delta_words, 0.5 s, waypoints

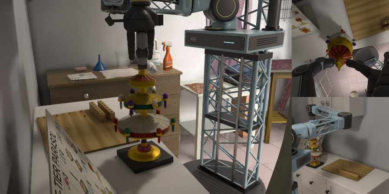R -15 171 852, 0 100 -1, -5 1 100, 29, tips 0 -28 158, 30 124 157, 0 25 160, -30 124 157. Base. Camera 1283, -1 30 95, 100 2 0

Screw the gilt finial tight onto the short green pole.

R right 0 cw 1 close 10t500505500i500500500m500495500r500500501 B500500500
